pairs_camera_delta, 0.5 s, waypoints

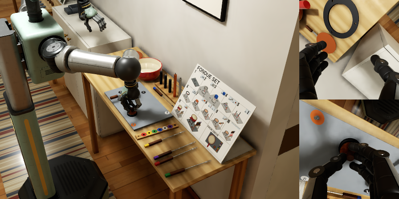R -90 44 1785, 3 77 63, -85 -31 42, 11, tips 0 -13 145, 23 8 145, 0 16 147, -23 6 145. L -346 -462 2229, 33 81 48, -85 3 53, 88, tips 0 54 145, 23 -52 147, 0 -52 147, -23 -52 147. Base. Camera 1135, -1 -81 -59

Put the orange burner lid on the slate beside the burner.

R: position x=-2 y=+1 z=+0 rotation rx=+0.0 ry=-0.1 rz=+0.1 grip=-11 thumb thumb_x=+0 thumb_y=+6 thumb_z=-2 index index_x=+0 index_y=+1 index_z=+0 middle middle_x=+0 middle_y=-12 middle_z=-4 ring ring_x=+0 ring_y=+0 ring_z=+0 | L: position x=+0 y=+0 z=+1 rotation rx=+0.2 ry=+0.3 rz=+0.4 grip=+1 thumb thumb_x=+0 thumb_y=+0 thumb_z=+0 index index_x=+0 index_y=+0 index_z=+0 middle middle_x=+0 middle_y=+0 middle_z=+0 ring ring_x=+0 ring_y=+0 ring_z=+0 | base forward=-1 left=+0 turn_left=+0.0
